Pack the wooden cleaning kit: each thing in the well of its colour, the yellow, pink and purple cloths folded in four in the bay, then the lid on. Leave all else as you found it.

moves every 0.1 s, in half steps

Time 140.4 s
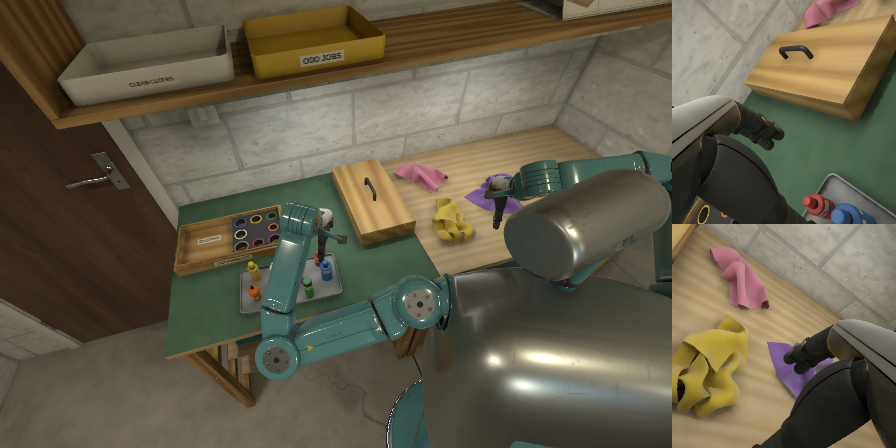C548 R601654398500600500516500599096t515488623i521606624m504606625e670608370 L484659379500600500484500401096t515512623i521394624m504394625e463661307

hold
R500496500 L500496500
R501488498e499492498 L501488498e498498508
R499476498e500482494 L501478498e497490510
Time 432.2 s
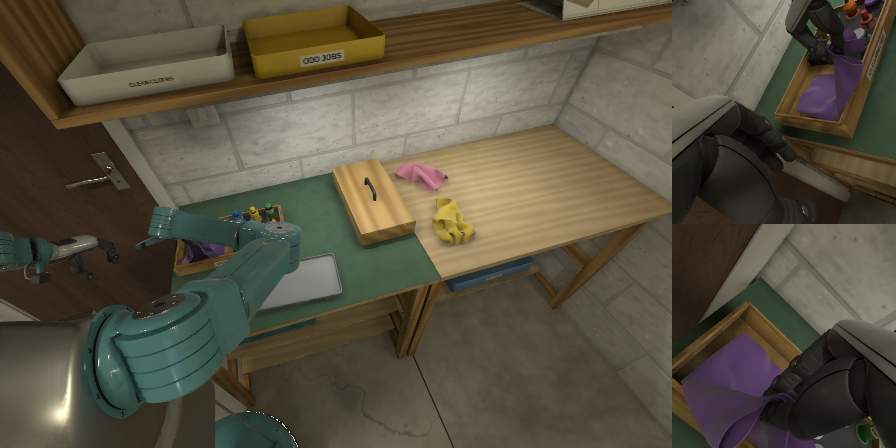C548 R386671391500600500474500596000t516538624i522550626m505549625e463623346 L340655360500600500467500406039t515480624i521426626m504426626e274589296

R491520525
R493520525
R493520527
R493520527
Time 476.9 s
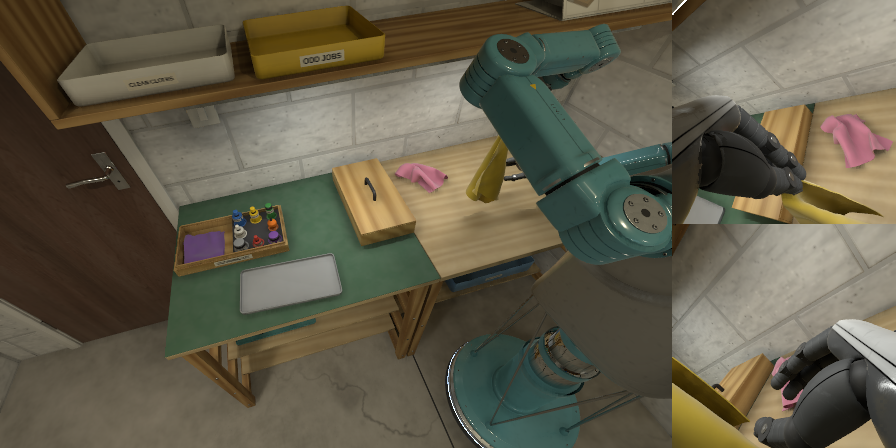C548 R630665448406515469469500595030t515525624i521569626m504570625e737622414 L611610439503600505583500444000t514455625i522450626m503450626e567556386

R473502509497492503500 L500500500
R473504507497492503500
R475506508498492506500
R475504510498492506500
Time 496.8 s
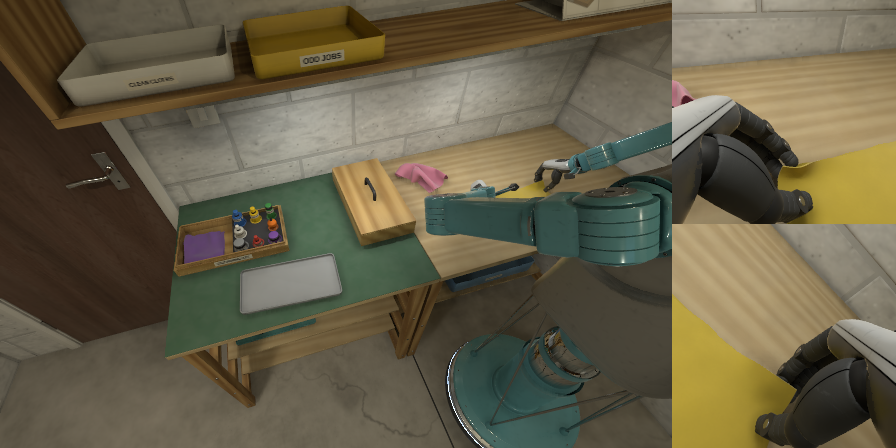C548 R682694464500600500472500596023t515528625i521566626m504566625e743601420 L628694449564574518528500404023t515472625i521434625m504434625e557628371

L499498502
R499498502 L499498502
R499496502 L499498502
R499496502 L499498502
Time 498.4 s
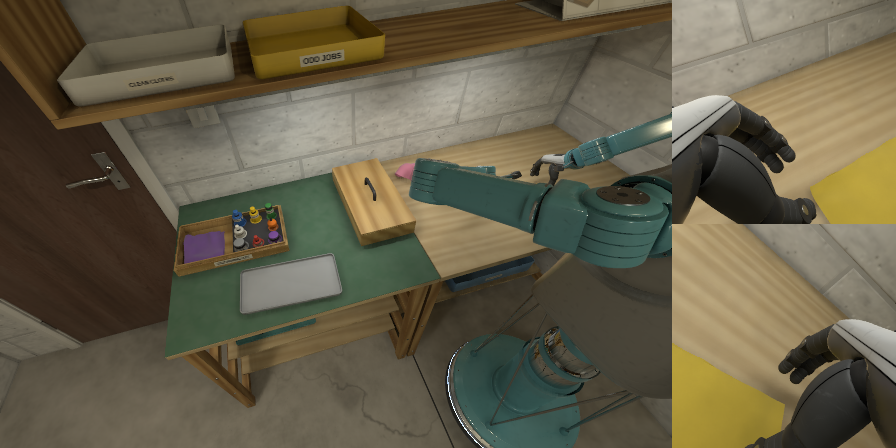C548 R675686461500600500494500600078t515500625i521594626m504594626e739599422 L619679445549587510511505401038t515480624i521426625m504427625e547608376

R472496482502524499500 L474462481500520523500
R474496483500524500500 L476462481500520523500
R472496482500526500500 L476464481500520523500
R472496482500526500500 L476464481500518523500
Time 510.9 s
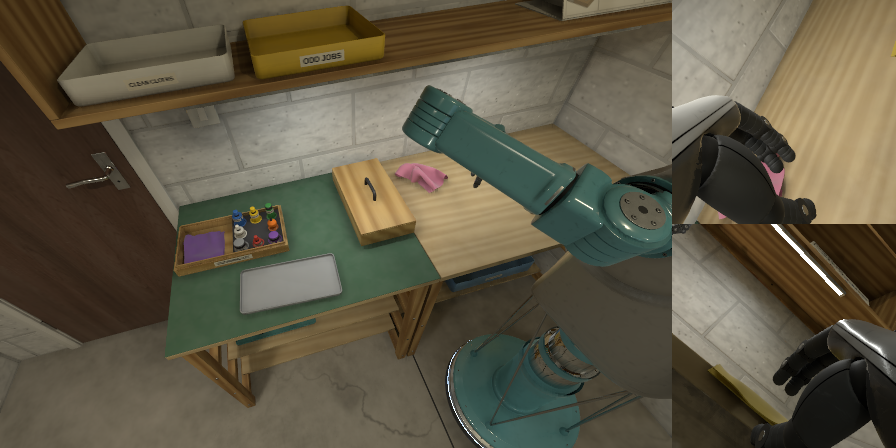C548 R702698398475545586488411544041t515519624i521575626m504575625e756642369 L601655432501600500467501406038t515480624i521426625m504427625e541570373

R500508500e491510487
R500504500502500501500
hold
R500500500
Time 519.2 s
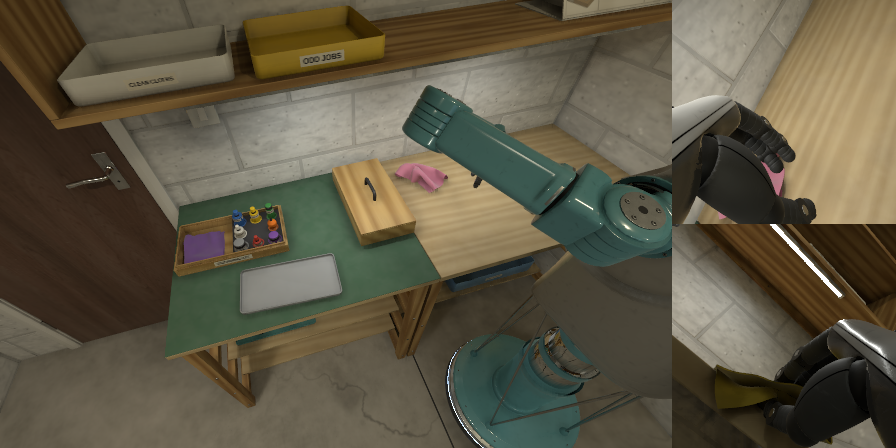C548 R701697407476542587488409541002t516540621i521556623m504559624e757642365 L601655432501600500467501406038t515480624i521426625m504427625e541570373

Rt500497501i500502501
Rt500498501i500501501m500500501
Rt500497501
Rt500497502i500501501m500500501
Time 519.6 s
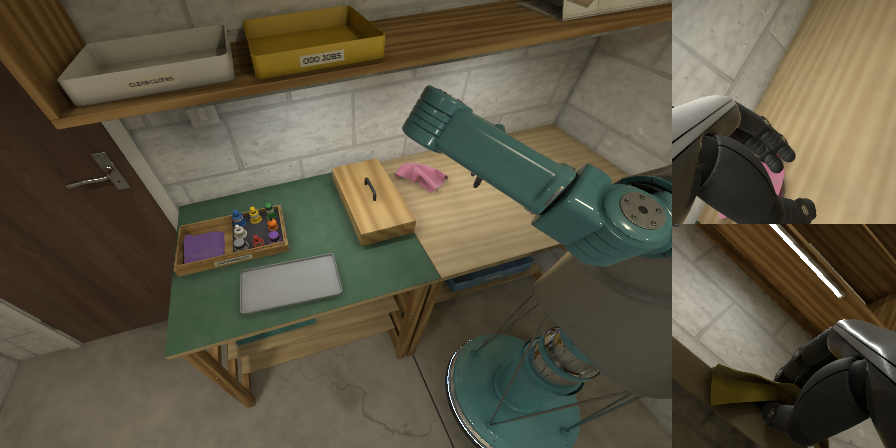C548 R701697407476542587488409541005t516539622i521558624m504560625e757642365 L601655432501600500467501406038t515480624i521426625m504427625e541570373

Rt500497501
Rt500497501
hold
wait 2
Rt500502500i500498500m500498499
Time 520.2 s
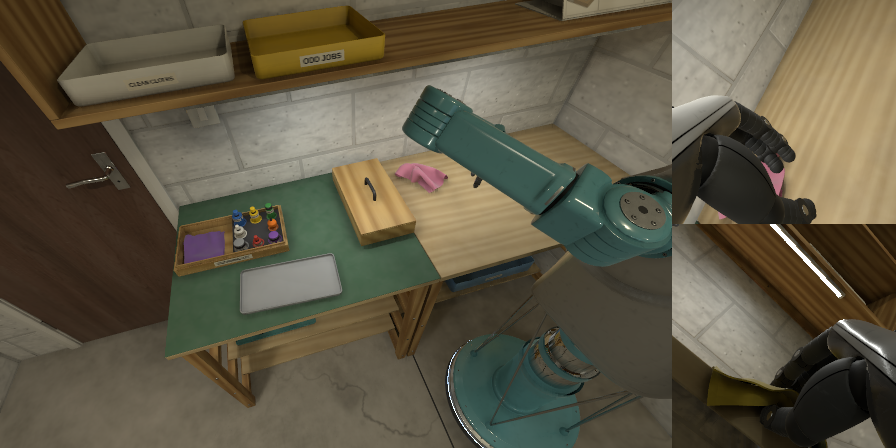C548 R701697407476542587488409540009t516536623i521559625m504560625e757642365 L601655432501600500467501406038t515480624i521426625m504427625e541570373

Rt501510497i500493498m500496498
Rt502518494i499489496m500494497
Rt502520492i499488495m500494497
hold
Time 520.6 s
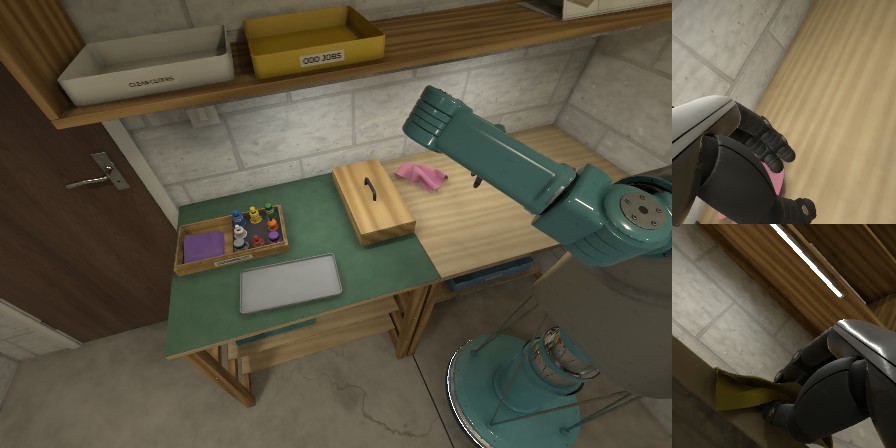C548 R701697407476542587488409541000t516540623i521555624m504555623e757642365 L601655432501600500467501406038t515480624i521426625m504427625e541570373

Rm501496499
hold
Rt502518493i499489496
Rm500496499
hold
R499494504498500499500t502519492i500488495m500495498
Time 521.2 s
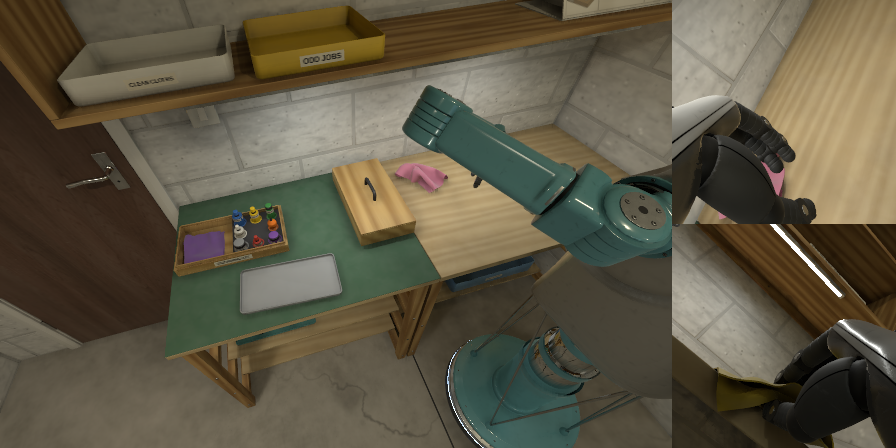C548 R701697406476542587488409541000t516540623i520555624m505554624e757642365 L601655432501600500467501406038t515480624i521426625m504427625e541570373

R498488506494500498500i500487495
R499482510492500498500
R496476514488500499500
R496476514484500498500
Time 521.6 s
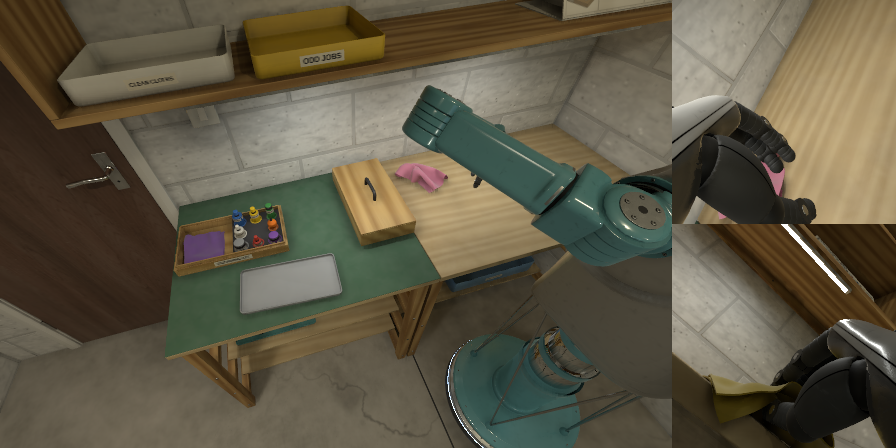C548 R700694408476548584487412546000t516540623i521555625m505554624e761638366 L601655432501600500467501406038t515480624i521426625m504427625e541570373

R497478512483498495500
R497484510488498497500
R498490506492500498500
hold
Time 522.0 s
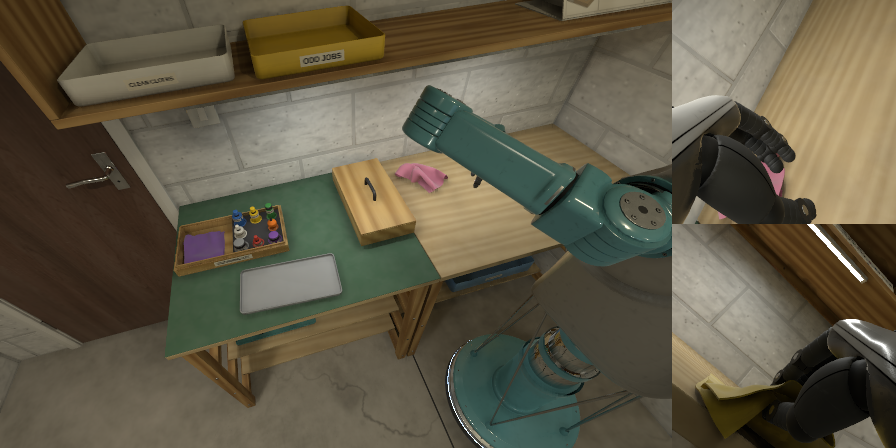C548 R700691410477557579485418555000t516540623i521555625m505554623e765633368 L601655432501600500467501406038t515480624i521426625m504427625e541570373

R499498502
hold
hold
R499498502498500499500
R499496504494500498500
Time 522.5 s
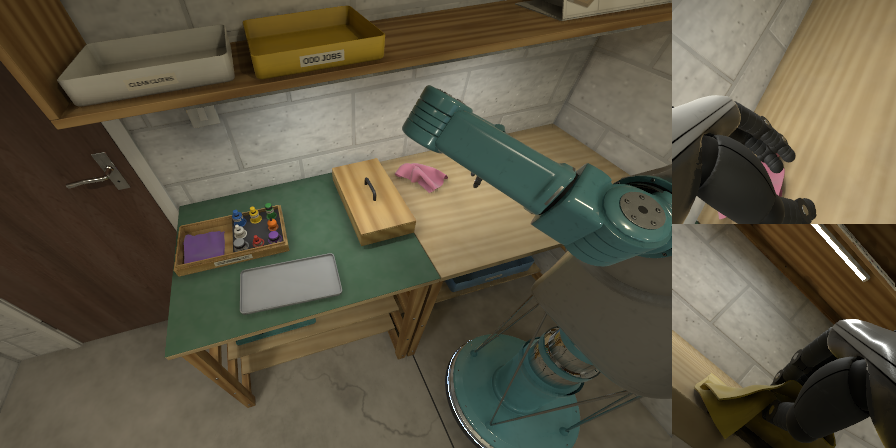C548 R700690410477558579484418555000t516540623i521555625m505554623e766633369 L601655432501600500467501406038t515480624i521426625m504427625e541570373

R498494508490500497500
R497490512486500496500
R496488515481500495500
R493486517477500494500
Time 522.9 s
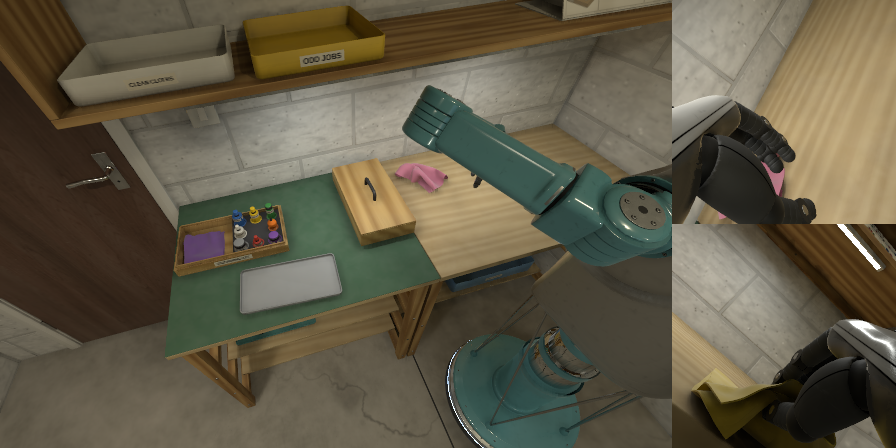C548 R699689412479566572482425564000t516540623i521555624m505554623e768629371 L601655432501600500467501406038t515480624i521426625m504427625e541570373

R492482521473500493500
R491480525469500492500
R491480525469500492500
R489478524469500492500
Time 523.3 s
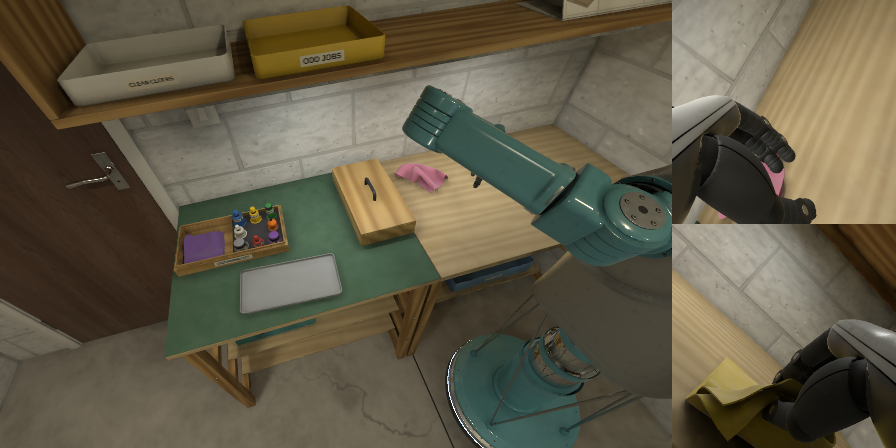C548 R697685417484581556478442578000t516540623i521555624m505554623e772622375 L601655432501600500467501406038t515480624i521426625m504427625e541570373

R488476528469500492500
R485472531471500492500
R482468535473500493500
R480464538473500493500e495476540
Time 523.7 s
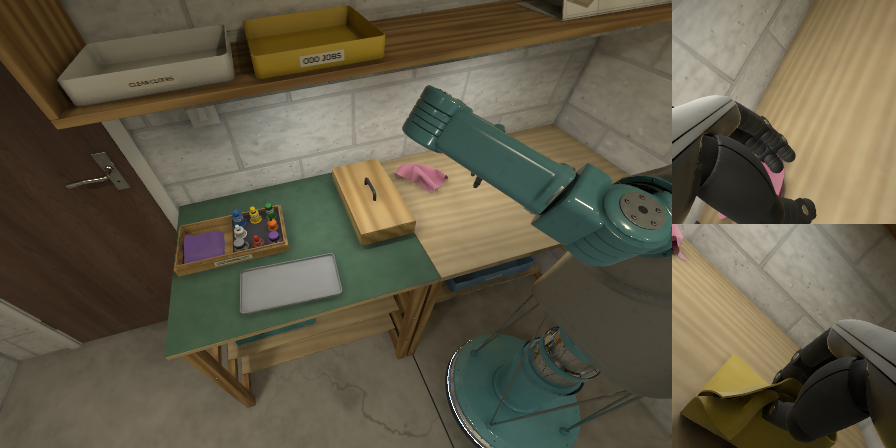C548 R694680423490592537475461589000t516540623i521555624m505554623e773616380 L601655432501600500467501406038t515480624i521426625m504427625e541570373

R474460543473498493500
R473456547473500493500
R471454546475500493500
R472454544475500493500
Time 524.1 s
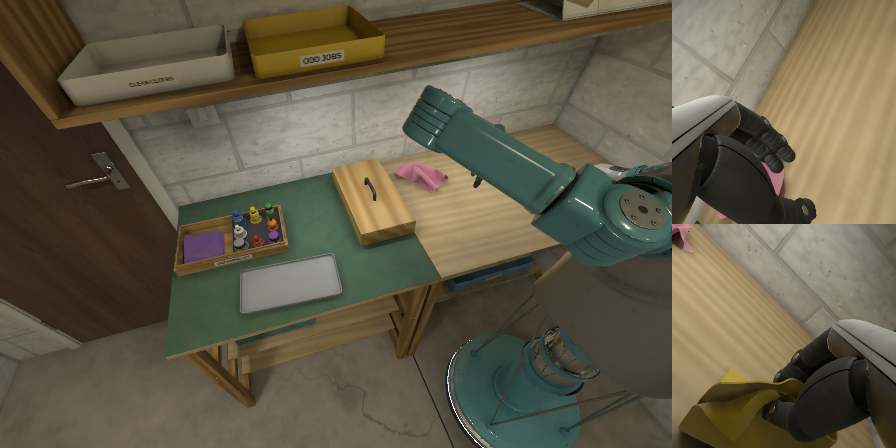C548 R689671432495598519473480594000t516540623i521555625m505554623e770613390 L601655432501600500467501406038t515480624i521426625m504427625e541570373

R470454542478500496500
R469452539482500497500
R468450535486500496500
R466450532488500497500
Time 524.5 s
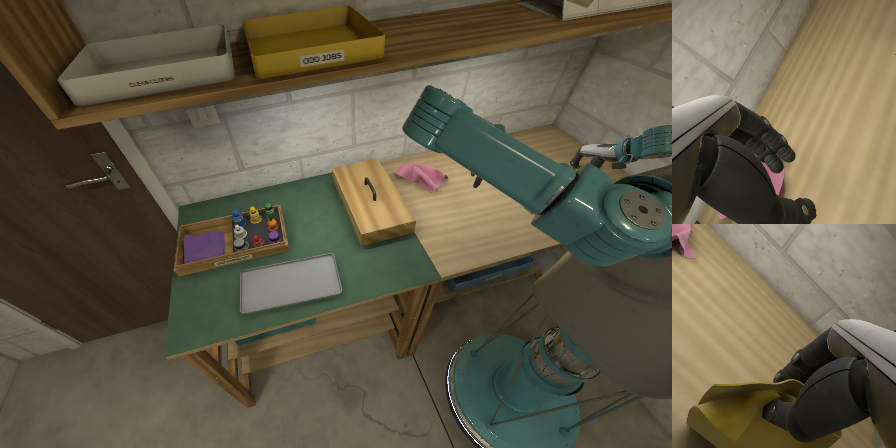C548 R682660440498600505473494596000t516540623i521555625m505554623e763613400 L601655432501600500467501406038t515480624i521426625m504427625e541570373

R466450528
R466448526498500499500
R466448526498500499500
R464448526
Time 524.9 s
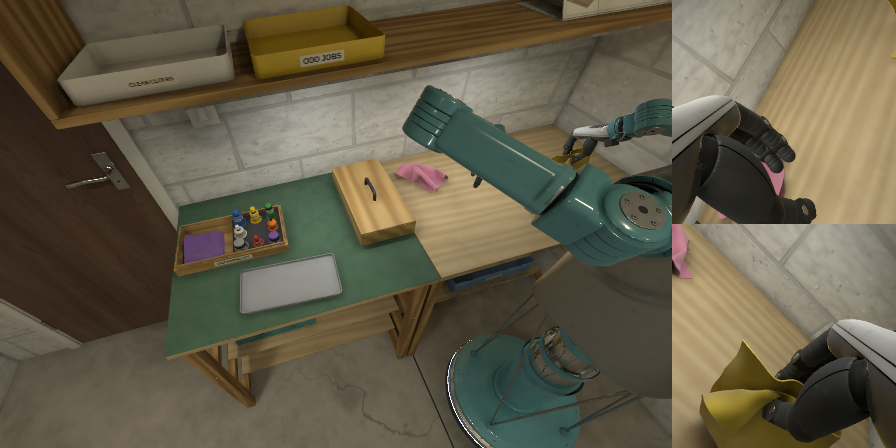C548 R675649445499600502472498596000t516540623i521555625m505554623e754612409 L601655432501600500467501406038t515480624i521426625m504427625e541570373

R464446526e456484540
R465446524498500499500
R465446522
R466444518
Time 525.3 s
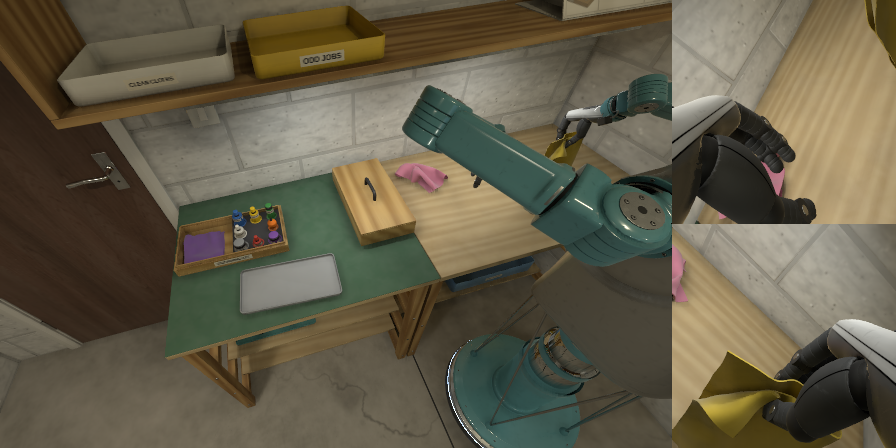C548 R667637450499600500472499596000t516540623i521555625m505554623e744609417 L601655432501600500467501406038t515480624i521426625m504427625e541570373

R470442513
R473442509t502519492
R476446506
R479452501
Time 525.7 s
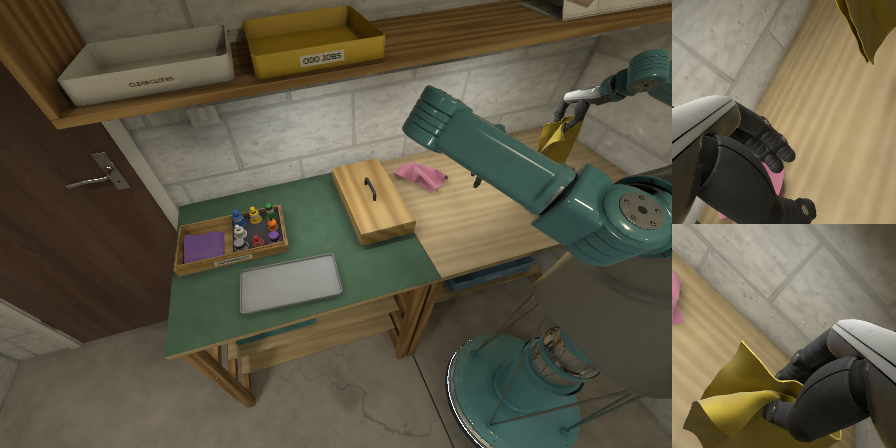C548 R661625452499600500472499596000t516540623i521555625m505554623e736604422 L601655432501600500467501406038t515480624i521426625m504427625e541570373

R484460500
R488470499498500499500
R494480498
R496490499
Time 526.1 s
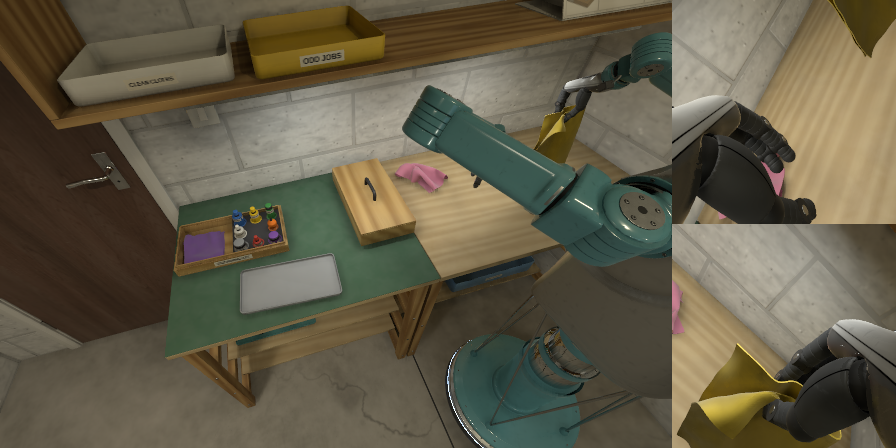C548 R658618452499600500472500596000t516540623i521555625m505554623e731601425 L601655432501600500467501406038t515480624i521426625m504427625e541570373

hold
hold
hold
hold
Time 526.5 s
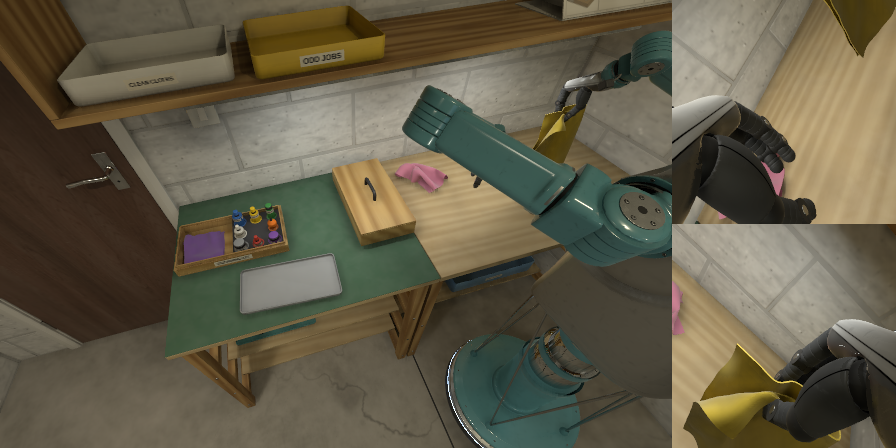C548 R658618452499600500472500596000t516540623i521555625m505554623e731601425 L601655432501600500467501406038t515480624i521426625m504427625e541570373

hold
hold
hold
hold
